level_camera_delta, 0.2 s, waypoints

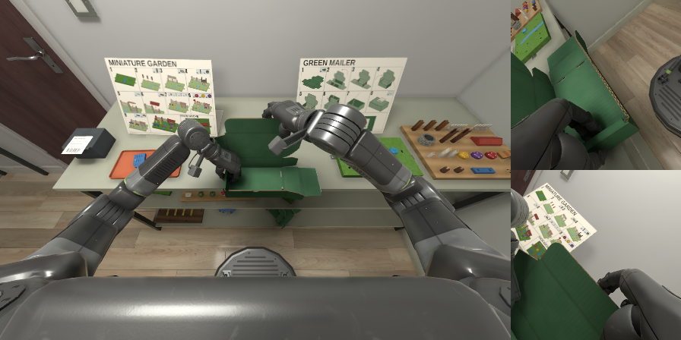R 55 353 365, -16 93 34, -40 -37 84, 83, tips 15 -2 124, 23 96 125, 6 96 125, -10 41 66, -22 39 59. L -104 546 318, -20 98 0, -98 -20 -1, 4, tips 15 -38 123, 23 -57 124, 5 -57 123, -10 -43 56, -22 -42 51. Base. Head 0 55. Camera 1382, 0 84 55, 100 0 0

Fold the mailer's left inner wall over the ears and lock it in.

R499500500500500500499t500500500r500500500l500500500 L498502499500501490496t502484494i498510496m501507497r500500499l501500501 B500500500
